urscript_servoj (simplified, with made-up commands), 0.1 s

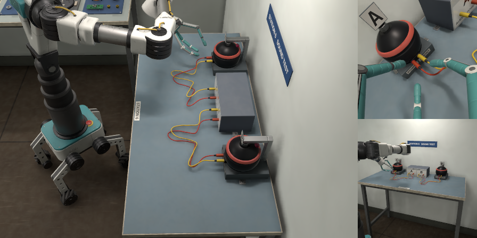R joints 88 56 -89 111 -143 105 80, 601 -398 90, 42 -65 -63, -69 23 -69, 55, tips 0 -33 199, 30 17 199, -29 17 199. Torso joints 292. Base. Camera -284 -1325 1128, 40 49 -77, 77 -63 0
servoj([1.5338, 0.9711, -1.5584, 1.9345, -2.5023, 1.8368, 1.3999])
rq_move(174)
set_thumb([0.000, -0.033, 0.199])
set_index([0.030, 0.017, 0.199])
set_middle([-0.029, 0.017, 0.199])
set_torso([0.292])
set_base([0.000, 0.000, 0.0000])

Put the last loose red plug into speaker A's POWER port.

servoj([1.5705, 1.0525, -1.4643, 2.0980, -2.3990, 1.8662, 1.4965])
rq_move(176)
set_base([0.000, 0.000, 0.0003])
